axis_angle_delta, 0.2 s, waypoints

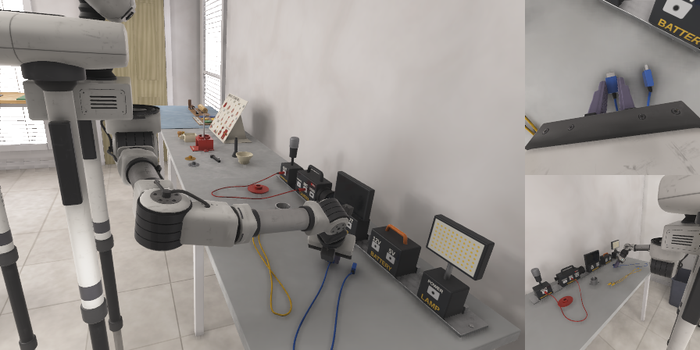R 729 -258 27, 40 39 -83, 70 -71 0, 19. Base. Camera 250 -881 540, 35 87 -35, 93 -35 7

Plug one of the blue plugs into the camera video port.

position: 0.1 1.5 4.5; rotation: 0.46 0.14 0.88 0.5; gripper: 0.0
base: -0.1 0.0 0.0
